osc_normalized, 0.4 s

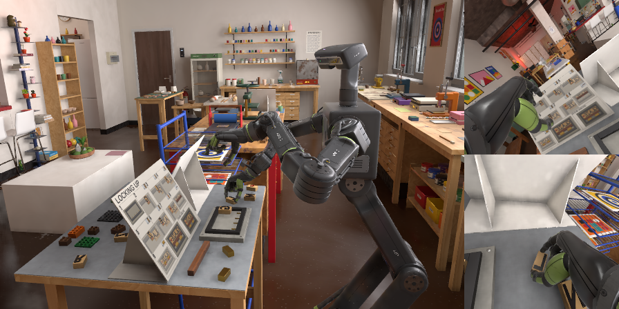R 489 -175 25, 25 29 -92, 81 -59 4, 28, tips 15 16 124, 15 76 125, 6 44 65, -10 41 58, -21 40 53. L 472 200 322, 49 -4 -87, -87 8 -49, 37, tips 15 -11 124, 15 -82 126, 6 -43 74, -10 -40 66, -21 -39 59. Base. Camera 229 1373 657, 15 -95 -26, -99 -15 -2

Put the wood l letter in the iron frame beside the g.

[0.003, 0.000, 0.076, 0.000, 0.000, 0.000, 0.72, 0.000, 0.000, 0.000, 0.000, 0.000, 0.000, 0.000, 0.006, -0.009, 0.000, 0.000, 0.000, -0.003, 0.006, -0.004, 0.000, 0.000, 0.000, 0.000, 0.000, 0.000, 0.24, 0.000, 0.000, 0.000, 0.000, 0.000, 0.000, 0.000, 0.000, 0.000, 0.000, 0.000, 0.000, 0.000, 0.000, 0.000, 0.000, 0.000, 0.000]
